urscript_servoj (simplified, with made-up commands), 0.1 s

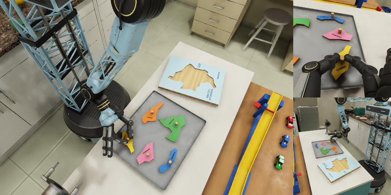R joints 14 88 -21 117 -7 -78 102, 559 -327 843, 74 -29 -61, -26 -95 14, 8, tips 0 -17 175, 30 118 163, 0 15 177, -30 118 163. Torso joints 805. Camera 779 -567 1698, -23 48 -85, 90 44 0
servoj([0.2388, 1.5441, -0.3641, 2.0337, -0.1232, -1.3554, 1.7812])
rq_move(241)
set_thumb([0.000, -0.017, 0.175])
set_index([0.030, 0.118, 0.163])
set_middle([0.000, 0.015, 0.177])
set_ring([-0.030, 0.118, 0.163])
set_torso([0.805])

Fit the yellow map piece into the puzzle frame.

servoj([0.2157, 1.4838, -0.3538, 2.0928, -0.1152, -1.3491, 1.7711])
rq_move(255)
set_thumb([0.000, -0.007, 0.172])
set_index([0.030, 0.110, 0.169])
set_middle([0.000, 0.000, 0.171])
set_ring([-0.030, 0.110, 0.169])
